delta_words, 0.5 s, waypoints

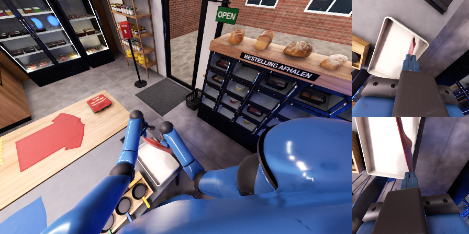R -52 752 364, 0 100 0, 43 0 90, 2. L -233 753 449, 0 100 0, 43 0 91, 2. Base. Camera 938, 0 77 64, 100 0 0

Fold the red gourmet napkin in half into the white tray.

R right 9 down 10 near 37 cw 16 close 2 L right 37 down 10 away 9 cw 15 close 2 B500499500
